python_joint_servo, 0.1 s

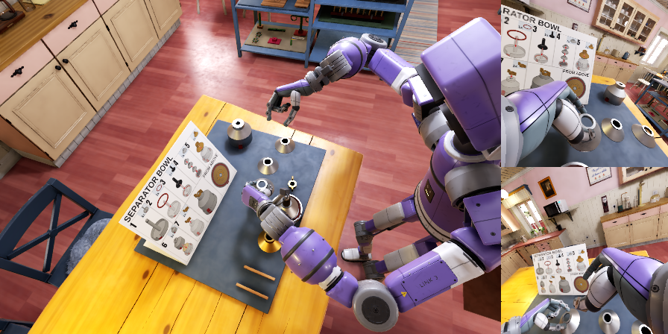R joints 84 74 -44 131 62 -64 107, 493 -194 1227, 39 68 -62, 87 -50 0, 26, tips 15 18 124, 15 75 126, 7 44 74, -10 40 66. L joints 82 27 -65 83 87 -42 37, 560 -70 1043, -27 -72 -64, -94 35 0, 21, tips 15 -21 124, 15 -69 126, 6 -44 66, -10 -41 59. Torso joints 483. Base. Camera 536 397 1874, 6 -55 -84, -100 2 -8
right.servo_j([1.474, 1.296, -0.763, 2.290, 1.074, -1.112, 1.860])
right.gripper.move(0.026)
right.move_thumb(0.015, 0.018, 0.124)
right.move_index(0.015, 0.075, 0.126)
right.move_middle(0.007, 0.044, 0.074)
right.move_ring(-0.010, 0.040, 0.066)
left.servo_j([1.424, 0.478, -1.129, 1.453, 1.510, -0.734, 0.648])
left.gripper.move(0.021)
left.move_thumb(0.015, -0.021, 0.124)
left.move_index(0.015, -0.069, 0.126)
left.move_middle(0.006, -0.044, 0.066)
left.move_ring(-0.010, -0.041, 0.059)
torso.move(0.483)
base.move(0.000, 0.000, 0.000)

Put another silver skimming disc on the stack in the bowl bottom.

right.servo_j([1.477, 1.295, -0.762, 2.291, 1.074, -1.116, 1.861])
right.move_ring(-0.010, 0.040, 0.065)
left.servo_j([1.480, 0.579, -1.127, 1.615, 1.502, -0.771, 0.776])
left.gripper.move(0.006)
left.move_thumb(0.015, -0.030, 0.122)
left.move_index(0.016, -0.061, 0.124)
left.move_middle(0.006, -0.045, 0.065)
left.move_ring(-0.010, -0.042, 0.058)
